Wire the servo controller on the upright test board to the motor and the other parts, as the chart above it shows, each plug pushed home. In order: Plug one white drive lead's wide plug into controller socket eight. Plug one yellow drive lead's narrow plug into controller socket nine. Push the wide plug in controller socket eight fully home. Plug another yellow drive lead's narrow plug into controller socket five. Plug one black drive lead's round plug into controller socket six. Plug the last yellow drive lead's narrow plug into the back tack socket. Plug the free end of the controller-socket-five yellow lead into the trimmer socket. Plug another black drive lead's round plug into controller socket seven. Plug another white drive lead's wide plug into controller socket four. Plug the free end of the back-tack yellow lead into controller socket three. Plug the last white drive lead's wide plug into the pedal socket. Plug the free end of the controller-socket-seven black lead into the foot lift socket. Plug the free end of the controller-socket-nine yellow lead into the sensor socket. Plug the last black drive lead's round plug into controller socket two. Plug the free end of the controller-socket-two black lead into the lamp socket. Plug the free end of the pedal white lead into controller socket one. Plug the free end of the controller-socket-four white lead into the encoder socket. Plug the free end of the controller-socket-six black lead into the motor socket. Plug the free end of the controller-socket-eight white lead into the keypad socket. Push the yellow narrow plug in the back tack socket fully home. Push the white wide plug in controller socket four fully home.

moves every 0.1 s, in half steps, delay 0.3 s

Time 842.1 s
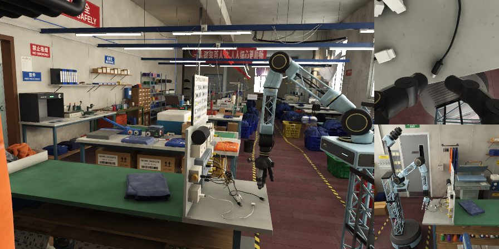C508 R620653641496600492562509578022t500476676i530625656m500521678r470625657e636469647

R503536501498530501500e543556603
R500538500498516501500e529558581
R499534498e520550561
R500526500e512538538
R500516500e508524523
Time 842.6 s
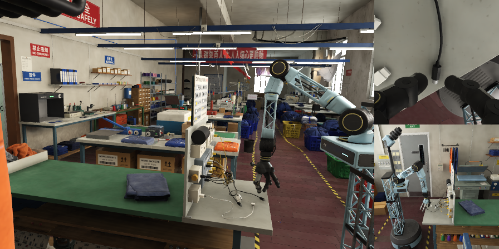C508 R621661641495600492581509558022t500476676i530625656m500521678r470625657e645481670

R500508500e502510510
Re502504505
hold
hold
hold
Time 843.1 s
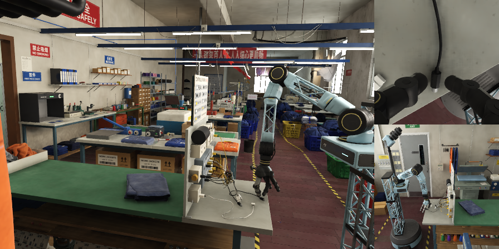C508 R621665641494599491581510558022t500476676i530625656m500521678r470625657e646486675

hold
R501502497
R501504493
R499506494499500498500
R500510496
R499510498
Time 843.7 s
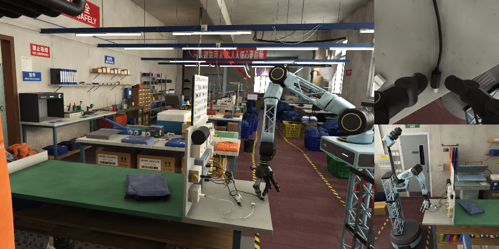C508 R621666640494599491581510558022t500476676i530625656m500521678r470625657e646487676

R501510502
R501510502
R500510500
R500508500
R500506500
